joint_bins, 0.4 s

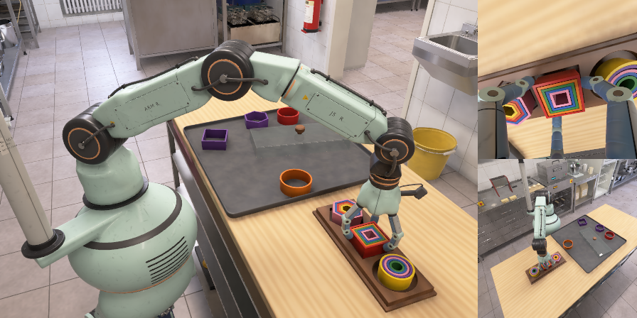R joints 149 63 60 5 65 101, -590 -338 48, 1 0 -100, -31 95 0, 80, tips 0 -49 147, 41 23 147, -42 23 147. Torso joints 272. Base. Camera -838 340 705, 58 -59 -56, -72 -70 -1

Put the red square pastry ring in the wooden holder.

128 129 128 128 128 128 171 128 122 128 134 132 128 122 132 128 128 128 128 128
